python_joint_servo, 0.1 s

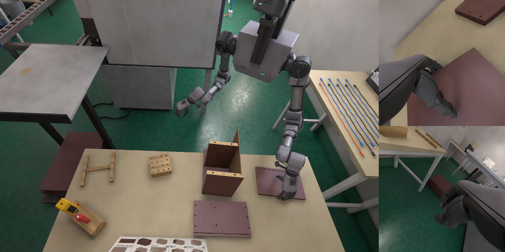R joints -23 0 120 -29 -67 49, 339 -344 775, 7 -2 -100, 71 -70 7, 17, tips 15 31 124, 22 63 125, 5 63 125, -11 40 66, -27 37 59. L joints 9 21 94 9 -82 30, 489 428 787, -18 -10 -98, -85 -48 21, 96, tips 15 12 123, 26 -106 124, 5 -107 125, -16 -106 122, -40 -102 103. Torso joints 431. Base. Camera 1112 164 1855, -53 -30 -79, -53 85 3
right.servo_j([-0.404, -0.004, 2.094, -0.500, -1.165, 0.855])
right.gripper.move(0.017)
right.move_thumb(0.015, 0.031, 0.124)
right.move_index(0.022, 0.063, 0.125)
right.move_middle(0.005, 0.063, 0.125)
right.move_ring(-0.011, 0.040, 0.066)
right.move_little(-0.027, 0.037, 0.059)
left.servo_j([0.162, 0.370, 1.649, 0.156, -1.428, 0.528])
left.gripper.move(0.096)
left.move_thumb(0.015, 0.012, 0.123)
left.move_index(0.026, -0.106, 0.124)
left.move_middle(0.005, -0.107, 0.125)
left.move_ring(-0.016, -0.106, 0.122)
left.move_little(-0.040, -0.102, 0.103)
torso.move(0.431)
base.move(0.000, 0.000, 0.000)

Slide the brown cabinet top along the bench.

right.servo_j([-0.404, -0.002, 2.095, -0.500, -1.165, 0.856])
right.move_ring(-0.012, 0.040, 0.065)
left.servo_j([0.161, 0.368, 1.650, 0.155, -1.430, 0.529])
left.move_thumb(0.015, 0.013, 0.124)
left.move_index(0.026, -0.106, 0.125)
left.move_middle(0.005, -0.106, 0.125)
left.move_ring(-0.016, -0.104, 0.122)
base.move(-0.007, -0.004, 0.000)
